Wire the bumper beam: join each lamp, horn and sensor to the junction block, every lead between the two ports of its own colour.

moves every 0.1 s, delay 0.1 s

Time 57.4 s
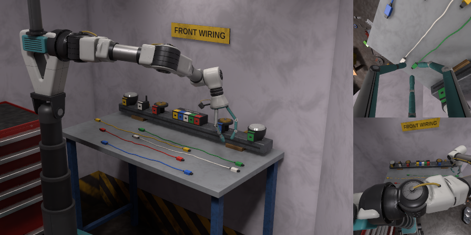C519 R557694728520596481555505584039t500474700i522513700m478513700e489590674

R506504501
R514512501
R523524502e511504530
R527534502
R525541502500500500500
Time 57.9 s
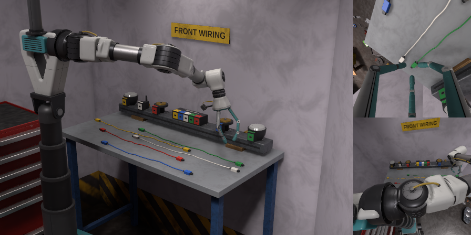C519 R563700729520596481555506583039t500474700i522513700m478513700e491591681

R520544501
R512542500
R506534500
R501522500
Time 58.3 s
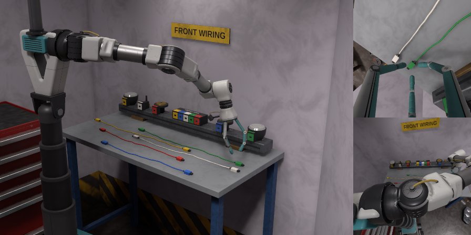C519 R569713729519596480555506583039t500474700i522513700m478513700e494595691

hold
hold
hold
hold
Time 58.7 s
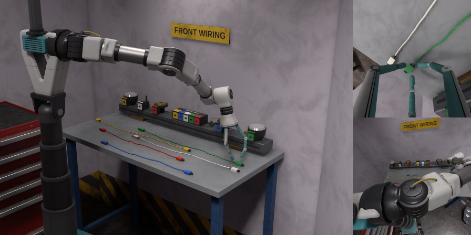C519 R569717729520596481555506583039t500474700i522513700m478513700e494596693

R501502498
R504507497
R506512496500499500500
R506514496
R505514497501498500500
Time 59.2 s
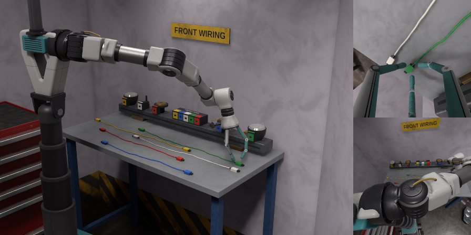C519 R571720728520596481555506584039t500474700i522513700m478513700e494598696

R504513497
R501511498
R500509498
Rt500503500i500501502m503499500
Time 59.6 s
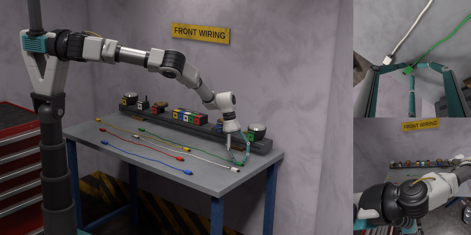C519 R572723728520596482553505585036t500474700i520510697m478513700e494600698

R500507497499500500500t500509500i496499502m507496500
Rt500502499i502502502m502499499
Rt500506498i496498501m508495498
Rt500510497i492495499m513492496
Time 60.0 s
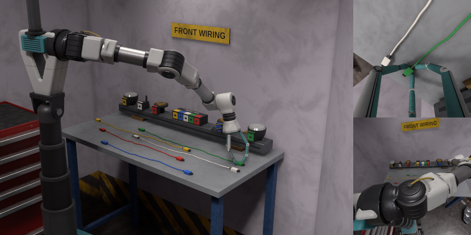C519 R572724728520596482553505585025t500479699i513508696m482510699e494601699

Rt500513497i490494499m516491495
Ri493495499
Rt500511497i493495499
Rm508491496
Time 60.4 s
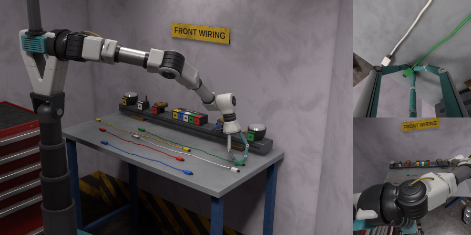C519 R573725728520596482553505585014t500483698i508506696m491509697e494601699

Ri494494498
hold
hold
R498496498500499500500t500516495i489490495m514487493
R498490498500497500500t500518494i488489494m516486492
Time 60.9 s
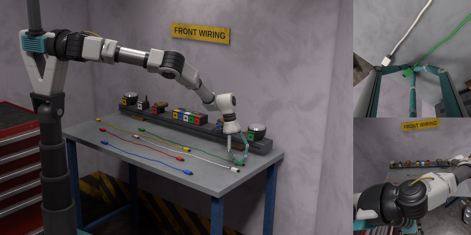C519 R572725728519596482553506585013t500483698i507506696m491509697e494601699

R498485498500493500500t500519494i487488494
R498480499500488500500t500516495i490490496m512488494
R497478499500483500500t500513497i494492498m508490497e498487483
R496477499500479500500
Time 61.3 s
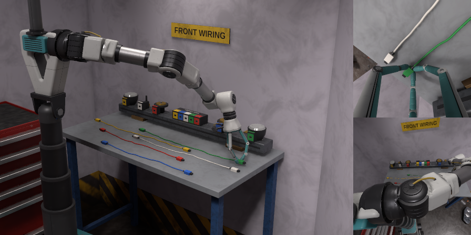C519 R573720728521596484542506591013t500483699i507506696m491509698e494598694

R497476499500477501500t500513496i494492497m507489496
R497475499499475501500
R497475498499474501500
R497474499499473501500
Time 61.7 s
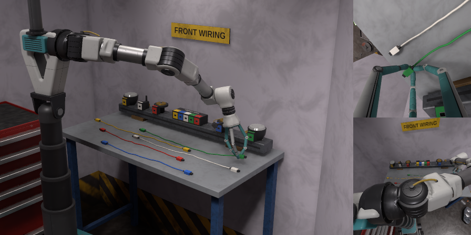C519 R573712728524596490516507598013t500483699i507506697m491508698e493594686

R497475499500474501500
R498474499500474501500i494491496
R497475500500474501500
R497475500499473501500
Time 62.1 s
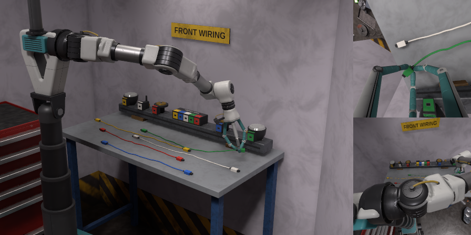C519 R573706728525597496491507599013t500483699i507506696m491508698e490592679

R497475501499473501500
R497475502499473500500
R497476504499474500500
R496477507499474500500i494490496m506489496
